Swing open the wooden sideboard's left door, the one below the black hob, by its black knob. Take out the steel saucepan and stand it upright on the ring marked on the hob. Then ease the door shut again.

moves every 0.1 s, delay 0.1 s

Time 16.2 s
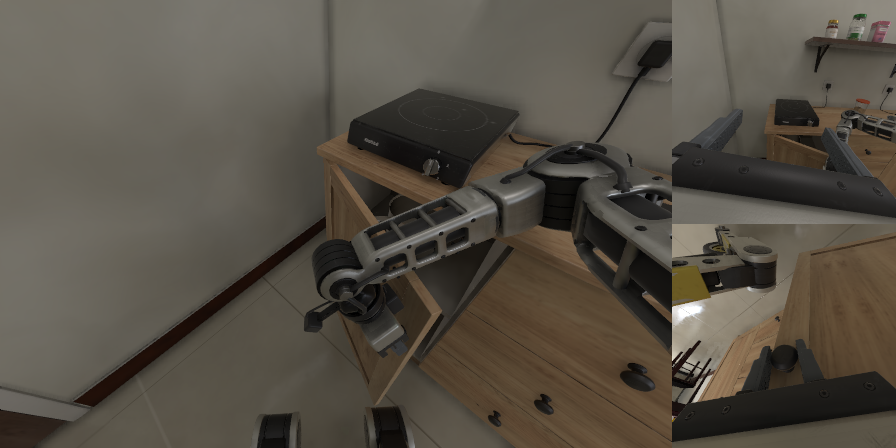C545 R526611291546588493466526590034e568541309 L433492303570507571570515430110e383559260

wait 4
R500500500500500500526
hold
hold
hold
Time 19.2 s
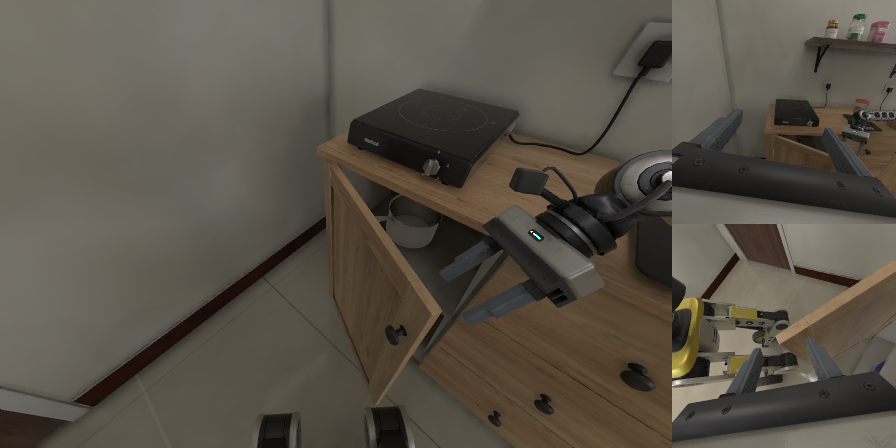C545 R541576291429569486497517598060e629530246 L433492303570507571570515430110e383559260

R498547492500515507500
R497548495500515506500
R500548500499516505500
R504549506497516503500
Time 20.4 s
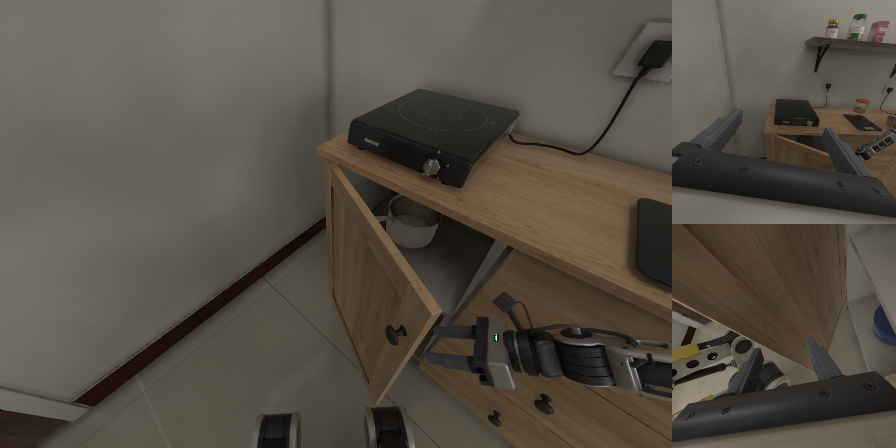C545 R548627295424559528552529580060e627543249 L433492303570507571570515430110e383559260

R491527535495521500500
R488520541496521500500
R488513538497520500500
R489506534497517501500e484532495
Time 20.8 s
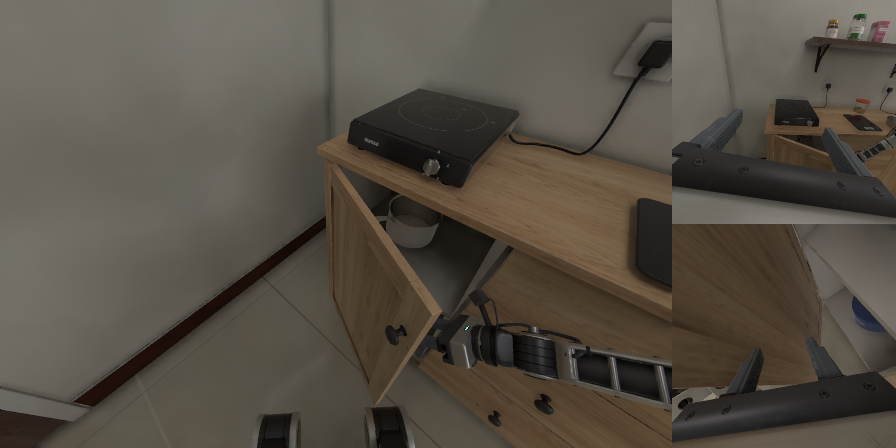C545 R545641310436561546574535557060e622559250 L433492303570507571570515430110e383559260

R492502527498513502500e486525496
R494501519499509501500e490517498
R497499510499505500500
R499499503500502500500
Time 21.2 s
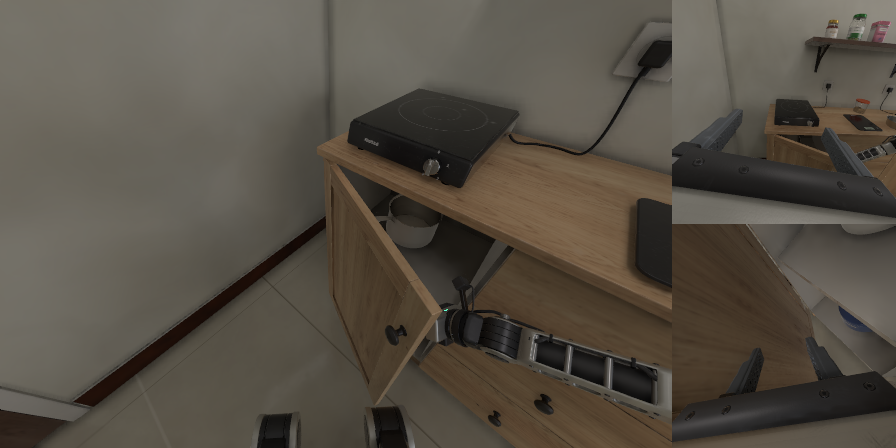C545 R541643321444562555583538541060e616571249 L433492303570507571570515430110e383559260

hold
hold
hold
hold
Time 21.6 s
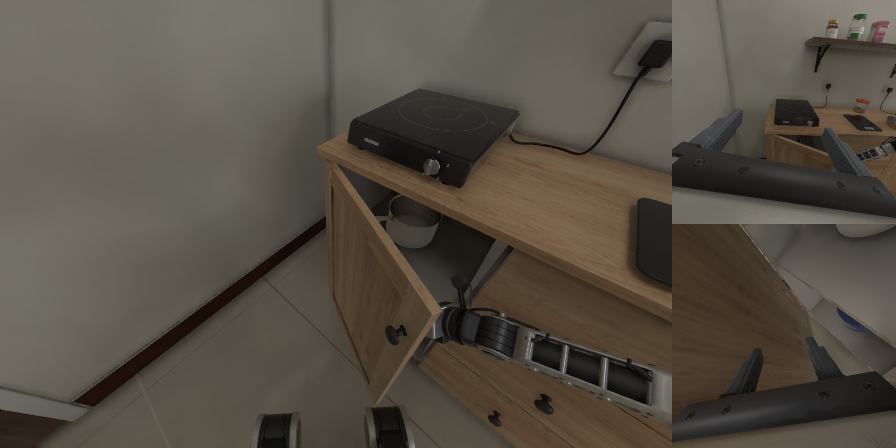C545 R541642322446562557584538538060e616571248 L433491303570507571570515430110e383559260

R497498508499502502503
R495497516498505504508
R493496523497508505500
R492494528495510505506
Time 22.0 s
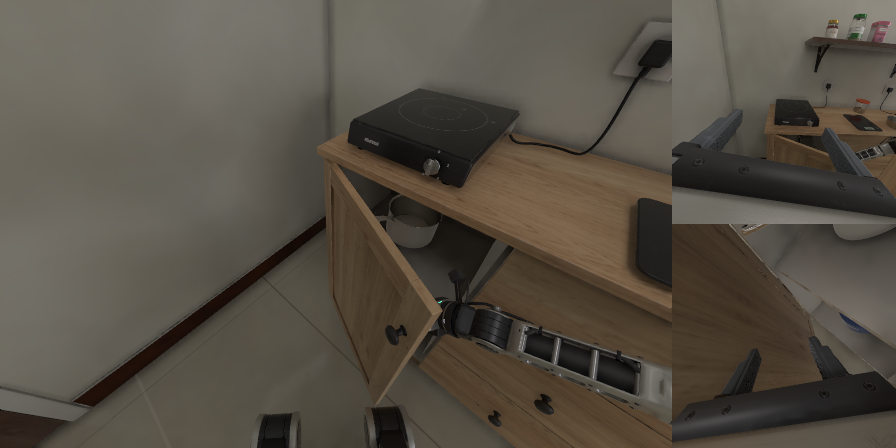C545 R539642327447561558584542533068e614572250 L433491303570507571570515430110e383559260

R490492535495512506500
R488491540494514508507
R487491543494515508500
R488491543495515507506e473517518
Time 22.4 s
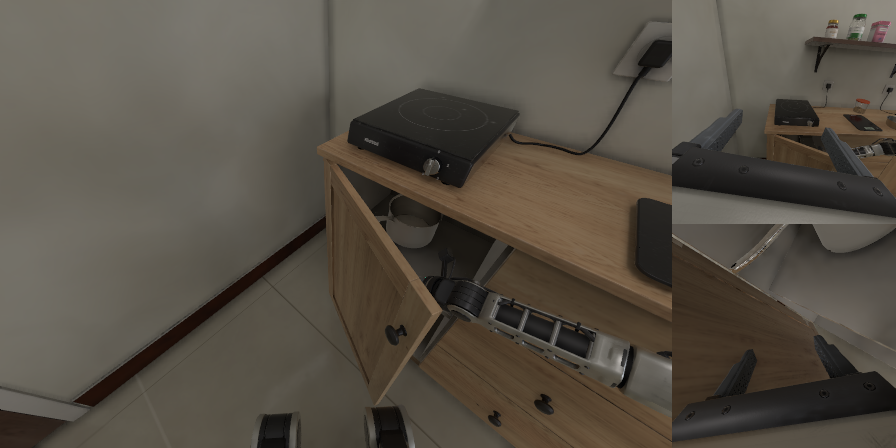C545 R535638343452561563584554512081e608577258 L433491303570507571570515430110e383559260

R488492543495515507500e470517518
R489492543495514507506e468514521
R491493543496514507500e468510522
R493494543497514506505e468507523
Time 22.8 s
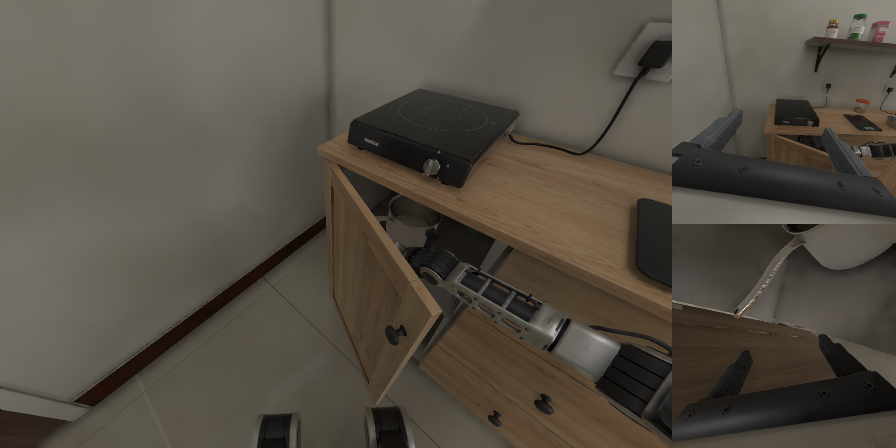C545 R530635360458561567578562493093e595584267 L433492303570507572570515430110e383559260

R497496540497513504500
R500498534497511503500
R501499526497509502500
R501501518498506501500
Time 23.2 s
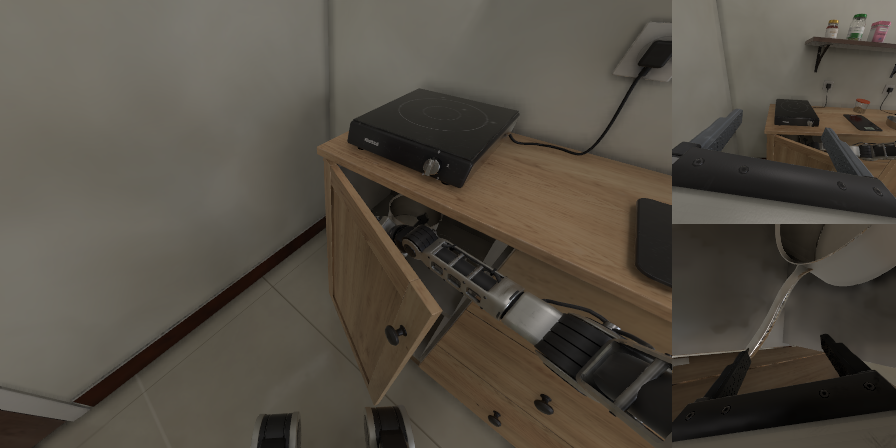C545 R528633379468562571570567473098e582585277 L433492303570507571570515430110e383559260

R501501509499503500500
R501500503500501500503
hold
hold
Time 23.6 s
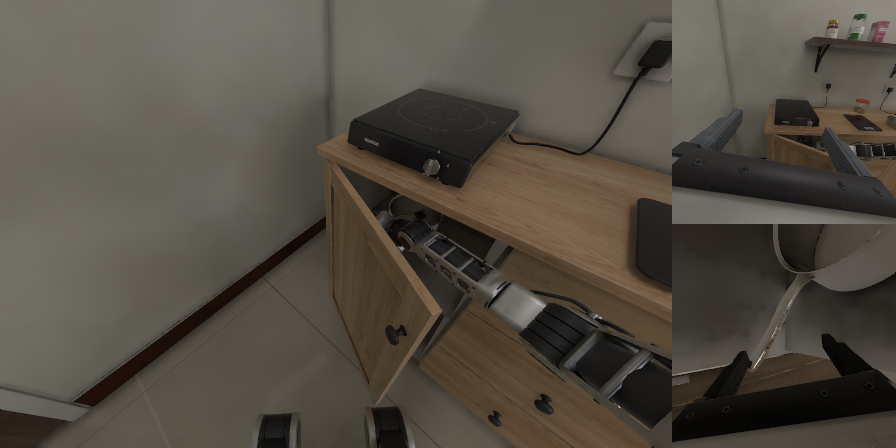C545 R528634382471563572568567470101e578585280 L433492303570507571570515430110e383559260

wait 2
R501502507499503500500
R502504515497506500500
R503506520495508500500
R505510521494510500500
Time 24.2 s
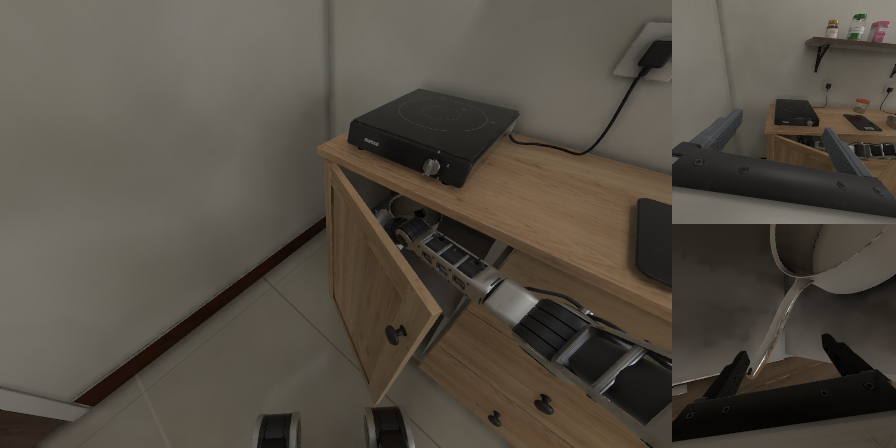C545 R529634384473564572567566467101e575584283 L433492303570507571570515430110e383559260

R506514519494511499500
R506517515494511497500
R508517510494511497500
R509514507495511497500
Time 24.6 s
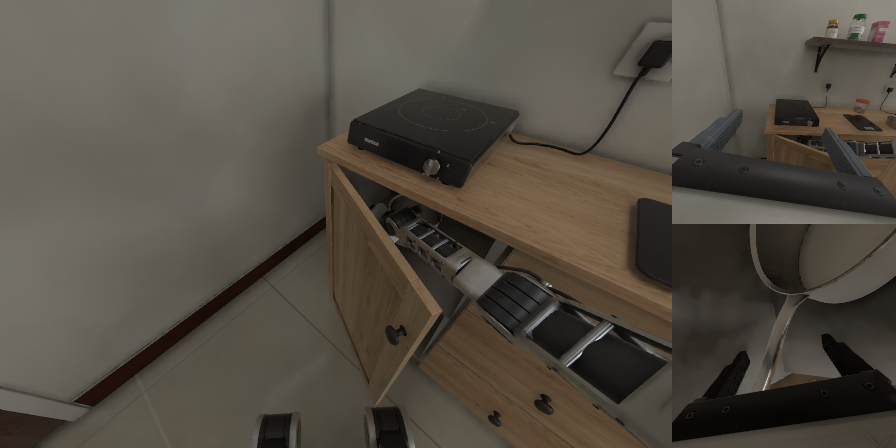C545 R531640394486571569561561449101e562579291 L433492303570507572570515430110e383559260

R509510503496507494500
R508506499496502490500
R508502497497498487500
R506498496497494485495
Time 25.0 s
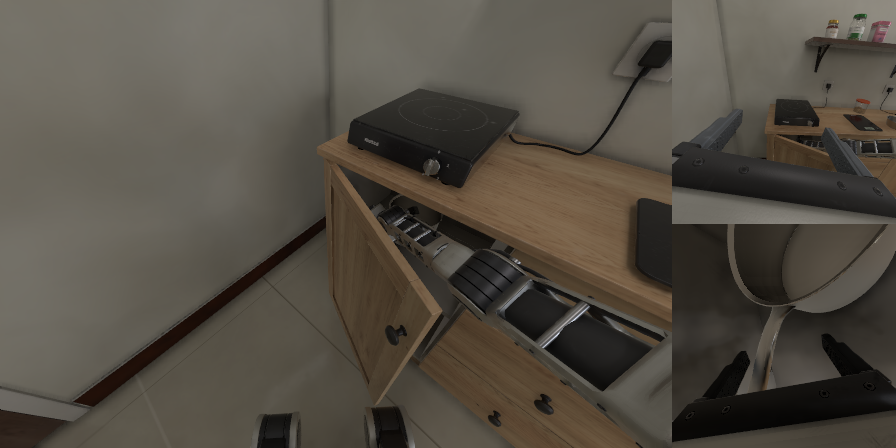C545 R535645395500577564561551439101e553574296 L433492303570507572570515430110e383559260

R505497492496493485500
R506497487495494487493
R507499483494495489500
R509499481493495489491
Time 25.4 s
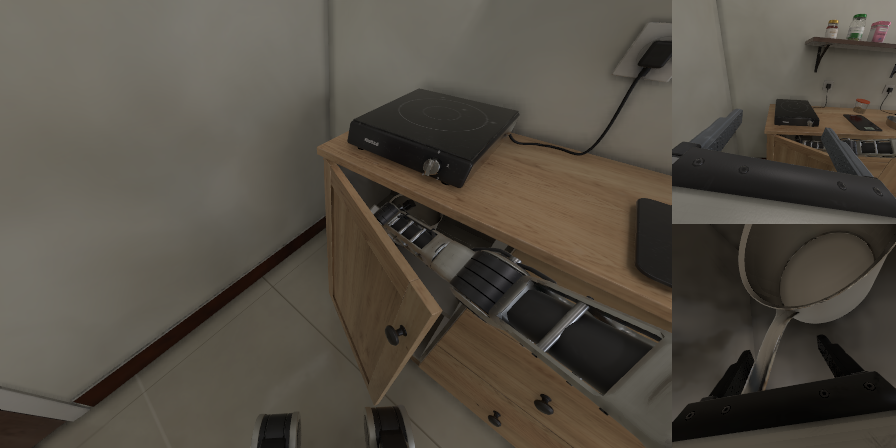C545 R537644392510579561575534443089e556575295 L433492303570507571570515430110e383559261

R510497479494495490500
R511497478495495490492
R513496479495495491500
R514496480496495492492
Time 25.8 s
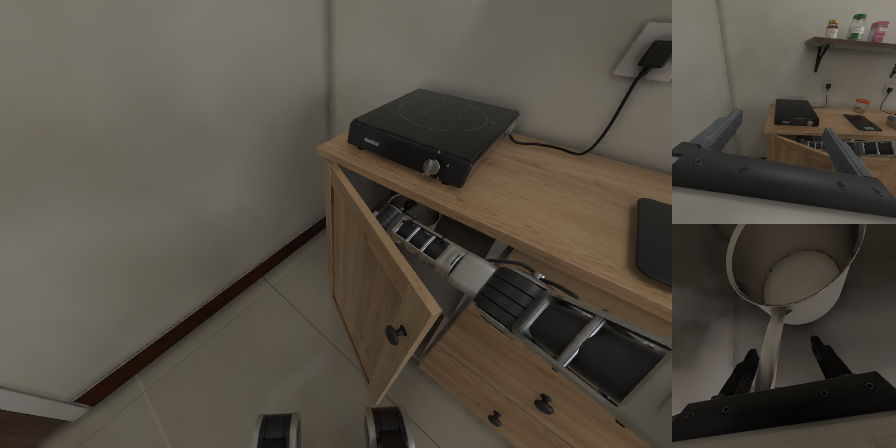C545 R541643384518581555582518446072e564579291 L433492303570507571570515430110e383559260

R516496481499495493500
R518497482500495493491
R520497485501496493500
R520497488502496494495
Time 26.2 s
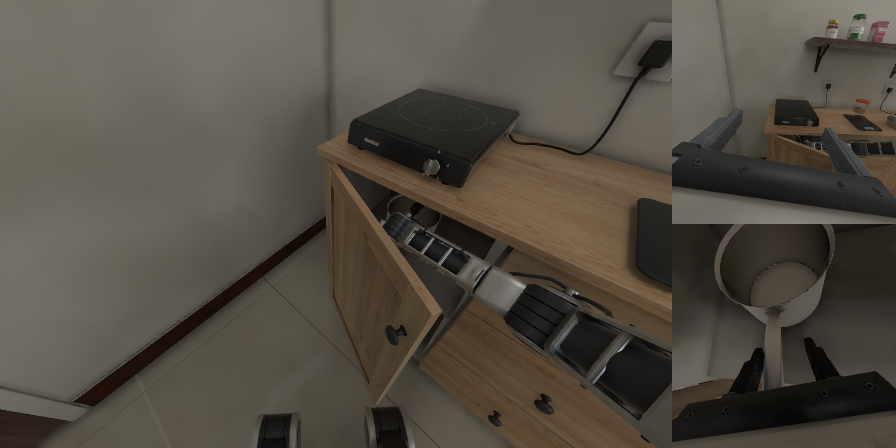C545 R549641374524581554588505453056e575581286 L433492303570507571570515430110e383559260

R518498491503497496500
R513499495503498497500
R506500497
hold
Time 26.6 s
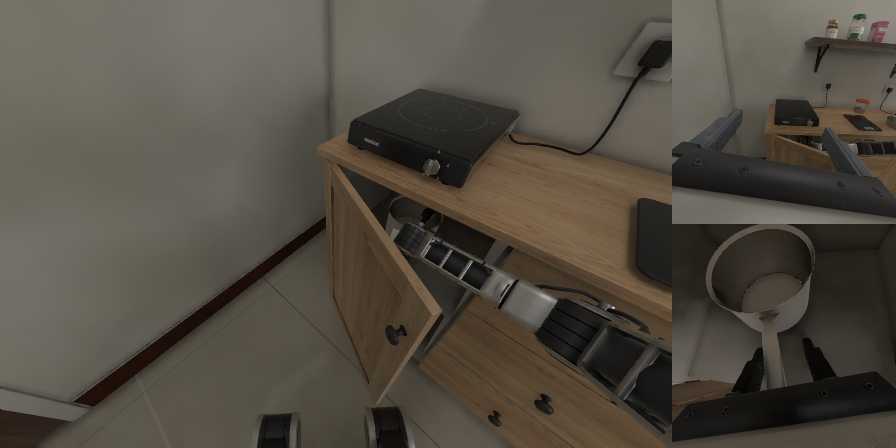C545 R556640370527577558590500457051e583582281 L433492303570507571570515430110e383559260

R501500500
hold
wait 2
R498500506502499499493
R496499512503498498488
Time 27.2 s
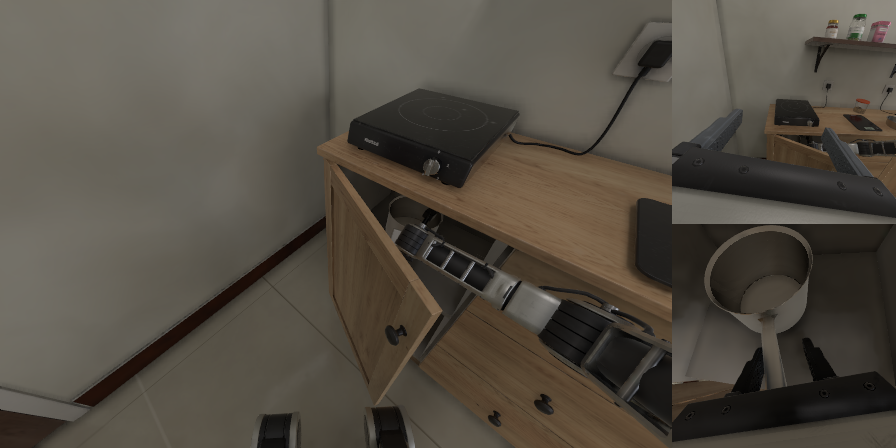C545 R557640370527576558591500458051e583582281 L433492303570507571570515430110e383559260

R495499513504499498500
R495499510504499499500
R497499505
R499500502
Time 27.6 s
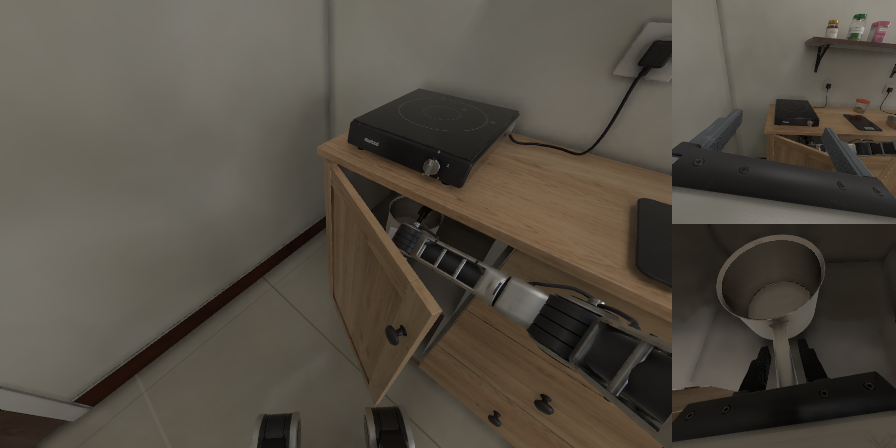C545 R555639375528573563591500459039e580582283 L433492303570507571570515430110e383559260

hold
R500500500500500500461
hold
hold
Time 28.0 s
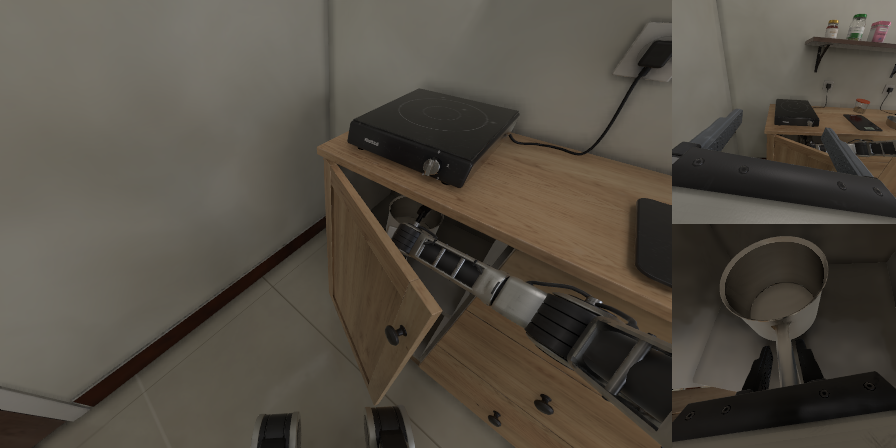C545 R555639375528572563592500460021e580582283 L433492303570507571570515430110e383559260

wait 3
R500493500502500499500
R500486498503500498500
R500482492504499498500
R500483484505499498500
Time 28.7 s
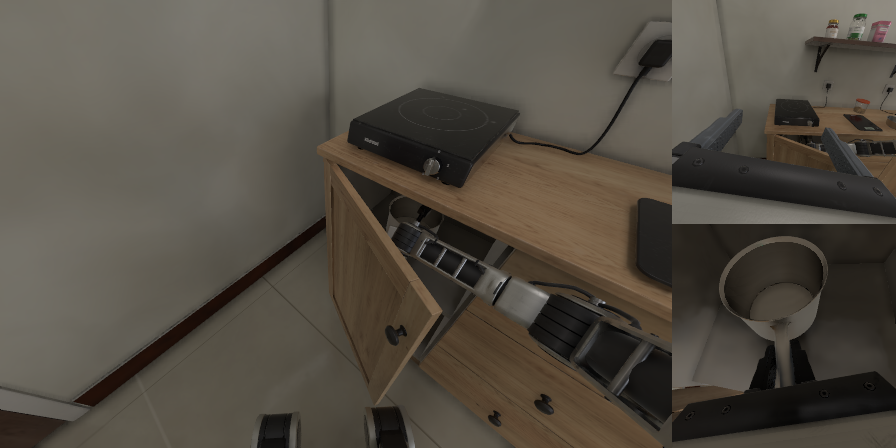C545 R555637374528573563591499460021e581581283 L433492303570507571570515430110e383559260

R502488472504498499500
R503492465503496499500
R505496460503494499500
R505498459502492499500e530499469
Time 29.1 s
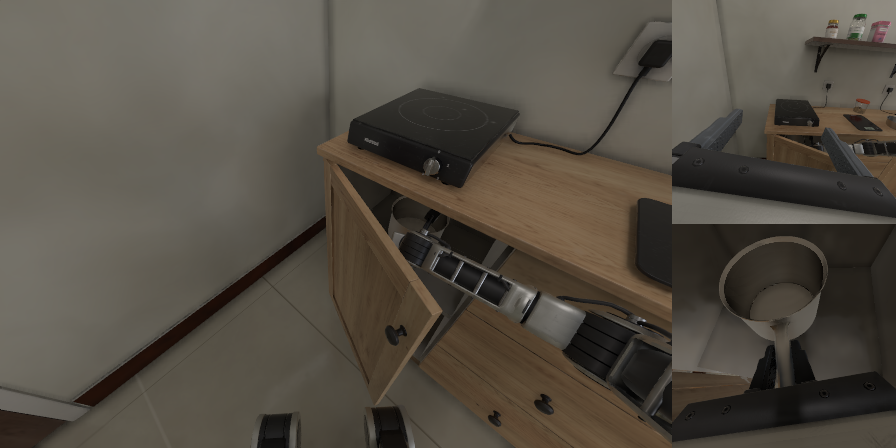C545 R555633363526571566593500463021e591582275 L433491303570507571570515430110e383559260

R502498458502489499500
R499497457503487500500
R498497456503486500500
R499497456502486499500
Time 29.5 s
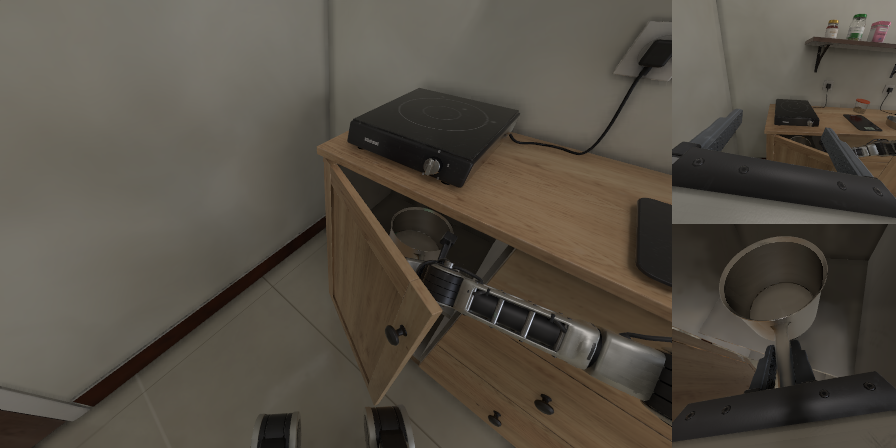C545 R556632346517570569597500476021e604579262 L433491303570507571570515430110e383559260

R501497457502487499500
R503497458502487499500
R505497462502487499500
R505496467502488500500
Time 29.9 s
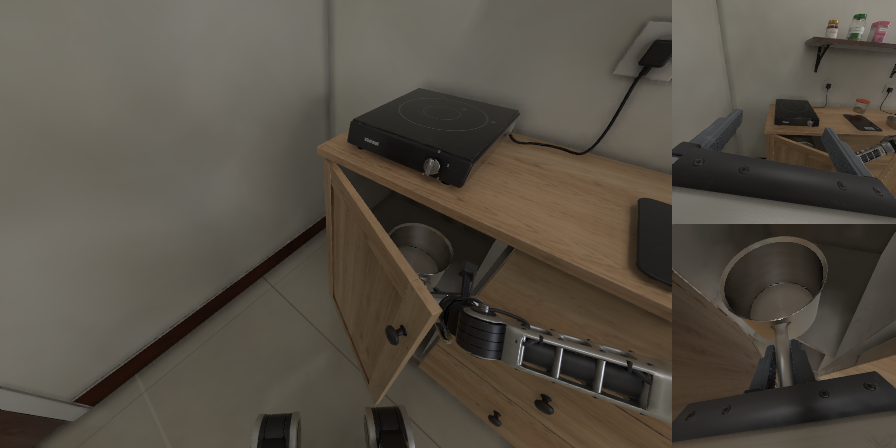C545 R556632324500570571600500500021e616570252 L433491303570507571570515430110e383559260

R504496476502491500500
R502497483502494500500
R501498492
R500498498
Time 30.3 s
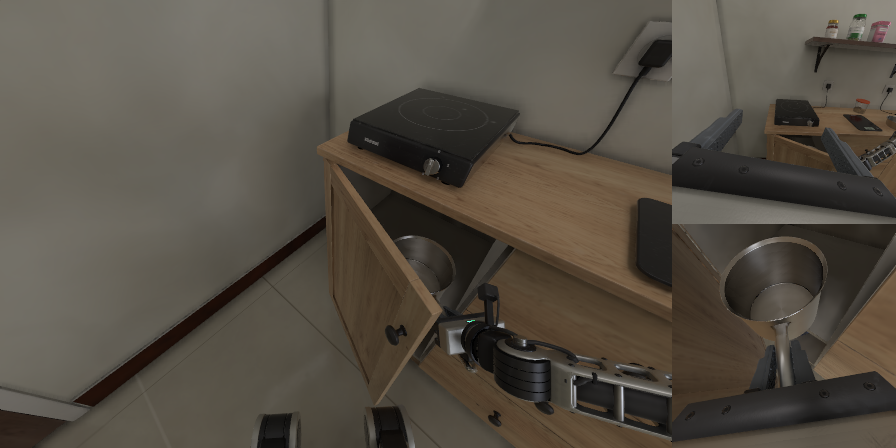C545 R558631314490571570599500513021e622560246 L433491303570507571570515430110e383559260

hold
R500497501504500500500
hold
hold
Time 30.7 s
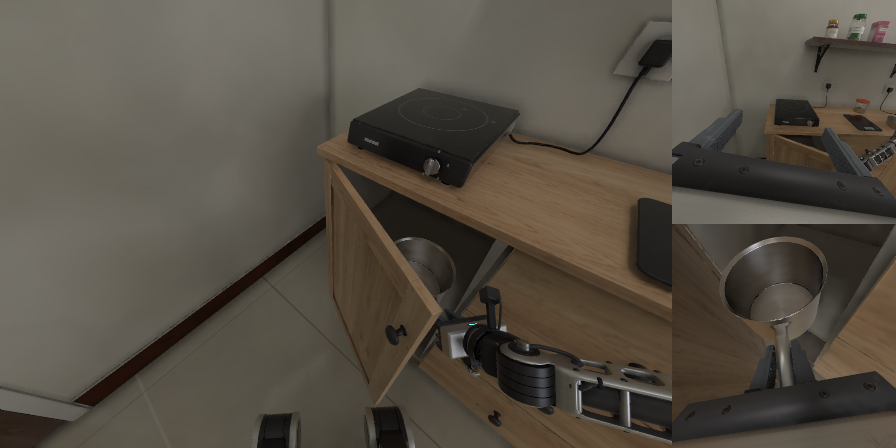C545 R558631312489571570599500515021e622560246 L433491303570507571570515430110e383559260

R499498501503500501500
hold
hold
L500498500
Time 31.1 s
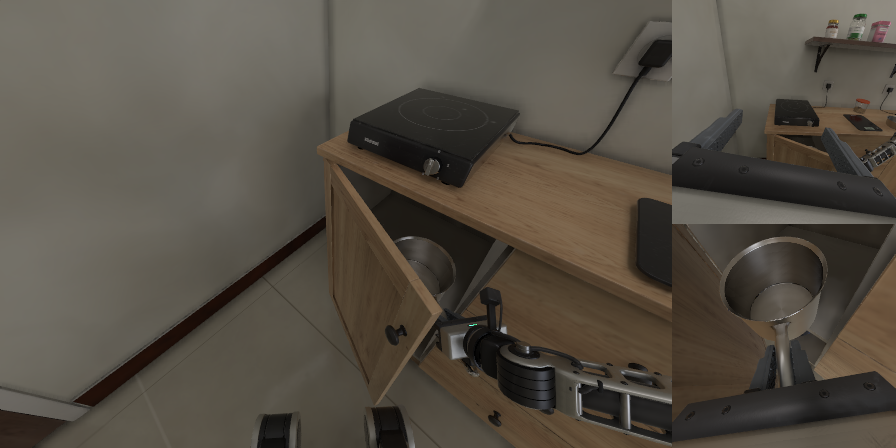C545 R558631312489569571599500515021e622560246 L433491303570507571570515430110e383559260

R500498501503500500500e499498500 L500496500e500496500
Re498497499 L500494499e501494500
R500498500e497496498 L500493499e501493500
R500499499e497496498 L500491500e501491500
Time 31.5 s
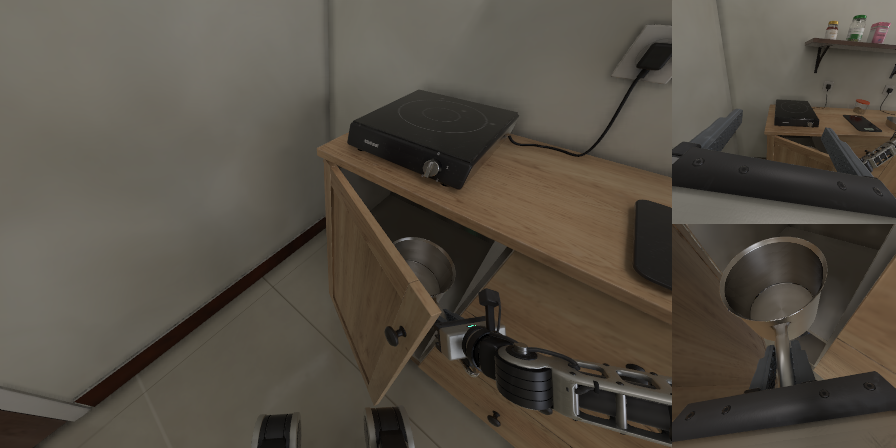C545 R558632312489569571599500515021e622561246 L433491303570507571570515430110e383558260

Re497496498 L500489500e500489500
Re496496497 L500487500e500487500
Re495495497 L499485499e500485500
R500498501e495493497 L499484499e501484500
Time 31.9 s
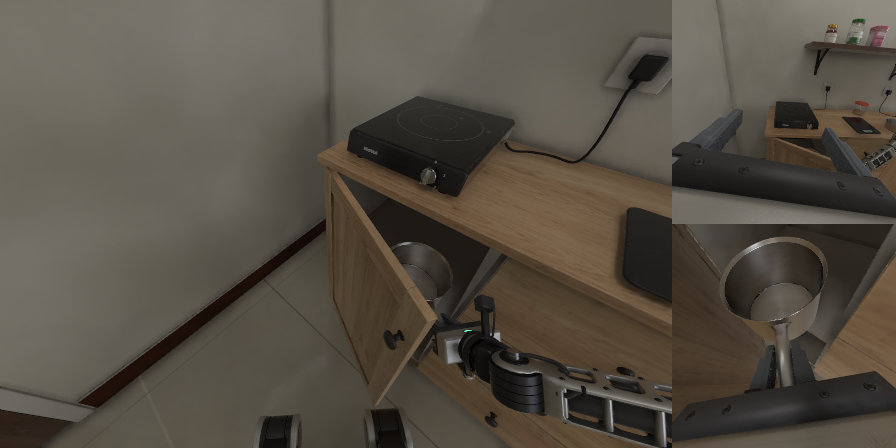C545 R558637312489569571599500515021e620563245 L433491303570507571570515430110e383558260

Re494493497 L500483500e501483500
Re494492496 L500482500e500482500
Re493492496 L500481499e500481500
Re493492496 L500479499e500479500
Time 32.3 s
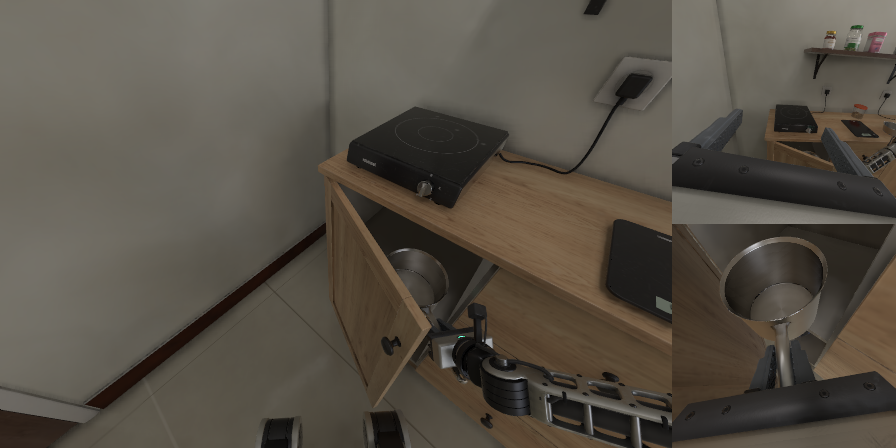C545 R558646312489569571599500515021e618569245 L433492303570507571570515430110e383559260

Re492492496 L500478500e500479500
R500498500e492491496 L500478500e500478500
Re491491496 L500478500e500478500
Re491491496 L500478499e500478500
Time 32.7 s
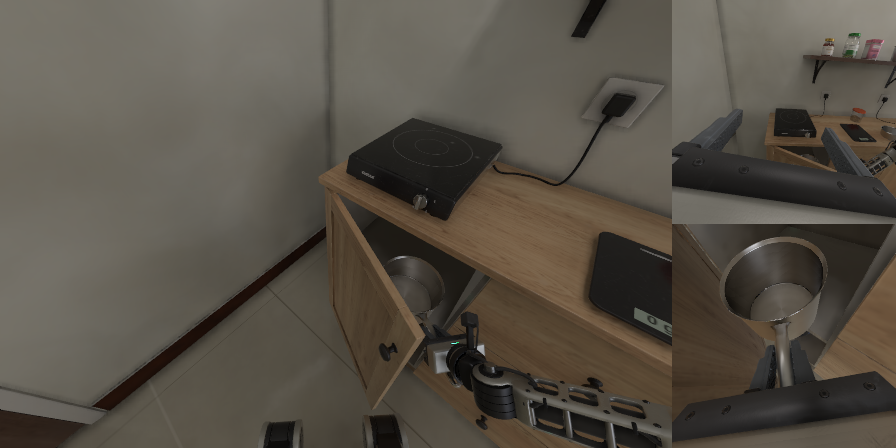C545 R558655313489569571599500515021e614574244 L433491303570507571570515430110e383558260

Re491491496 L499478499e499478500
Re491492496 L499478500e499478500
Re490492496 L500478500e499478500
Re490491496 L500478500e499478500
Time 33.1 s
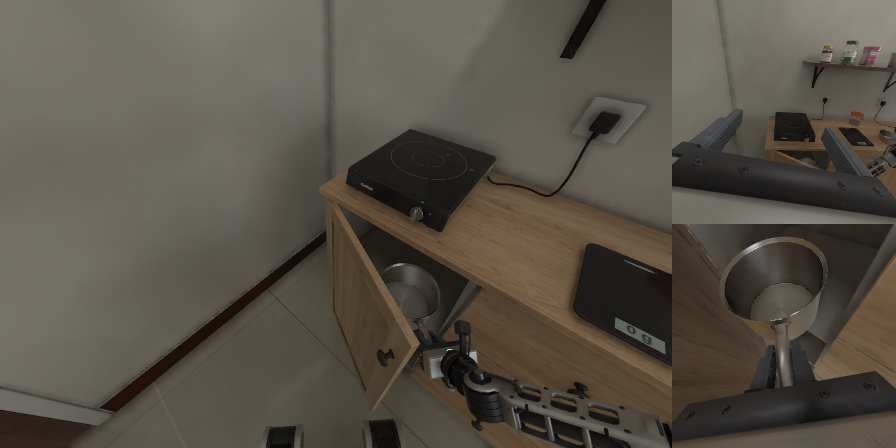C545 R558664312489569571599500515021e610579244 L433490303570507571570515430110e382558260

Re489491496 L500479499e499479500
R500497500e489491495 L500480499e500480500
Re488491495 L500481500e501481500
Re487491496 L500482500e502483500
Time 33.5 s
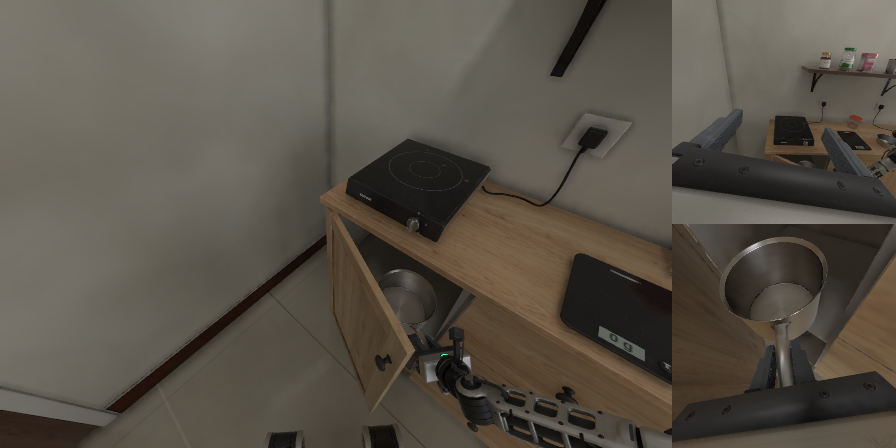C545 R558673312489569571599500515021e605584243 L433490303570507571570515430110e382557260

Re487491496 L500483499e502484500
Re487491496 L499485499e503486500
Re489492497 L499487500e502487500
Re491493497 L500488500e501488500
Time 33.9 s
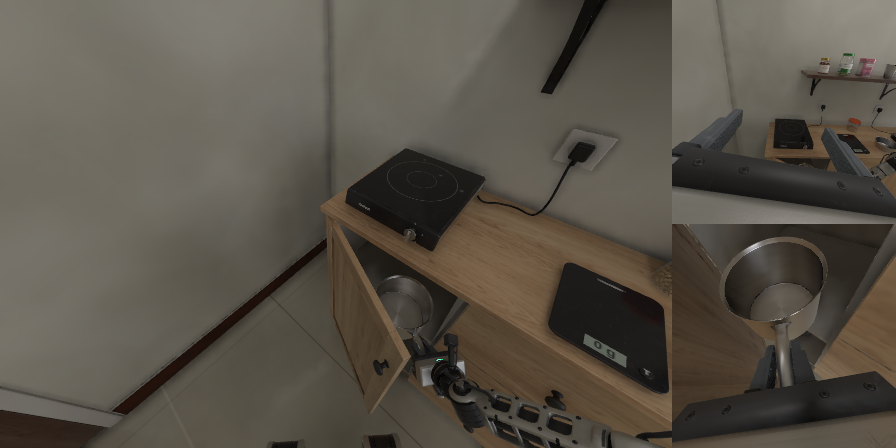C545 R558682312489569571599500515021e600589243 L433491303570507571570515430110e383559260

Re493495497 L500489499e500489500
R500496500e495495497 L500491499e500491500
Re495497498 L500493500e500493500
L500495500e500495500
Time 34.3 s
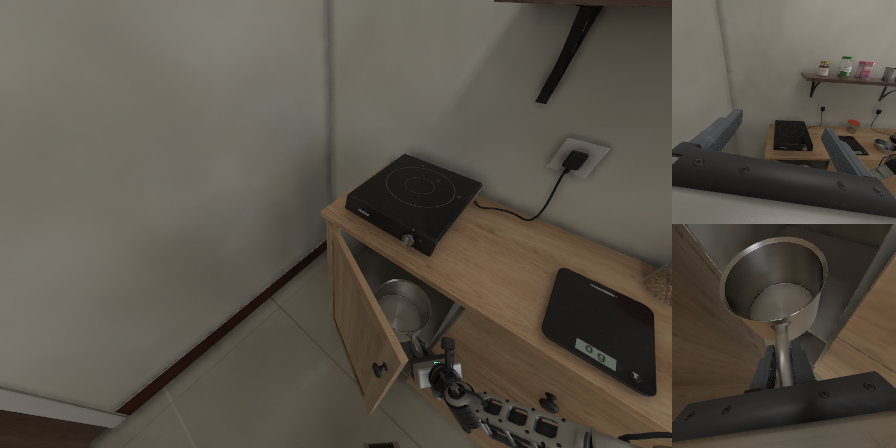C545 R558687312489569571599500515021e596591243 L433492303570507571570515430110e383559260

L500497499
hold
hold
R500495497502498500500
